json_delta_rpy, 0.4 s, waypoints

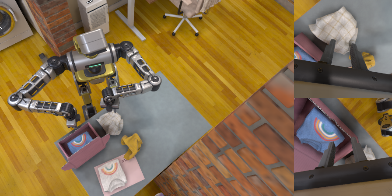R 389 -205 151, 9 2 -100, -97 22 -8, 36. L 367 30 157, 9 3 -100, 40 92 6, 34. Base. Camera 921 -38 1546, -37 21 -90, 32 94 8

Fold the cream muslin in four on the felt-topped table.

{"right": {"position": {"x": -51.3, "y": 65.9, "z": -30.8}, "rotation": {"roll": -0.7, "pitch": 4.5, "yaw": -27.7}}, "left": {"position": {"x": -26.7, "y": 57.0, "z": -20.0}, "rotation": {"roll": -1.4, "pitch": 3.7, "yaw": 27.4}}, "base": {"forward": -0.1, "left": 0.0, "turn_left": 0.0}}
